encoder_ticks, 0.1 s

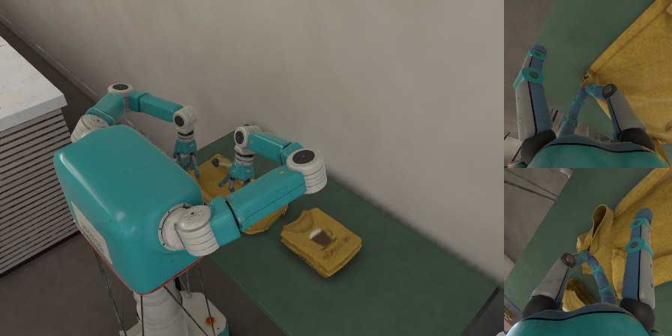R joints 97 38 -88 106 -63 82 -98, 326 -84 924, -34 -8 -94, 94 -2 -34, 0, tips 0 -5 124, 82 0 120, 0 6 123, -76 0 122. L joints 59 59 -60 125 85 -93 -106, 336 224 855, -13 0 -99, 99 -2 -13, 0, tips 0 4 122, 75 0 122, 0 -8 126, -75 0 122. Torso joints 405. Base. Camera -302 -843 1929, 51 55 -67, 73 -68 -1
3153,2482,1051,3257,1328,2982,936,0,0,-5,124,82,0,120,0,6,123,-76,0,122,2715,2722,1361,3471,3011,988,847,0,0,4,122,75,0,122,0,-8,126,-75,0,122,405,0,0,2048

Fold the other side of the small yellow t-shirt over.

3147,2471,1055,3213,1306,3006,850,0,0,22,103,85,0,117,0,-28,92,-76,0,122,2722,2711,1361,3433,3029,981,821,0,0,-20,103,75,0,122,0,31,89,-75,0,122,405,0,0,2048
